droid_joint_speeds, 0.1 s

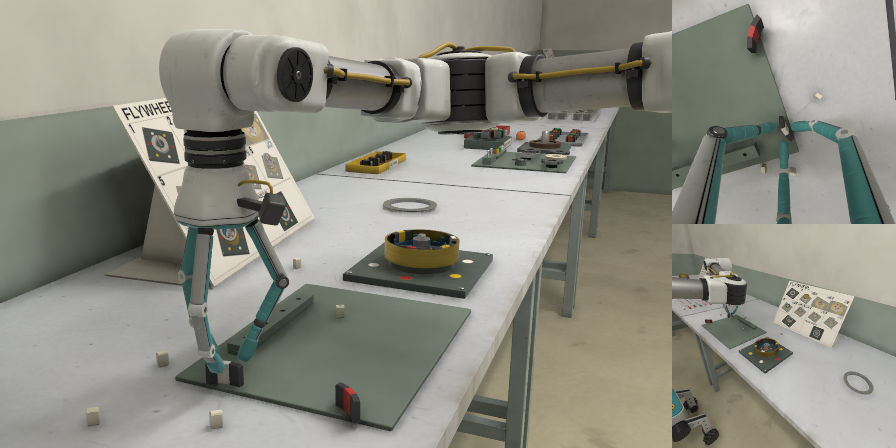R joints 89 19 -82 100 83 -97 39, 588 36 33, 0 1 -100, 75 66 0, 27, tips 0 -20 199, 17 10 200, -17 10 200. Torso joints 255. Base. Camera 207 598 356, 39 -88 -26, -91 -41 0

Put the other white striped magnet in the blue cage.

[-0.02, 0.00, -0.01, 0.00, -0.02, 0.01, -0.01, 0.85, 0.000, 0.000, 0.000, 0.000, 0.000, 0.000, 0.000, 0.000, 0.000, 0.000, 0.000, 0.000, 0.00]
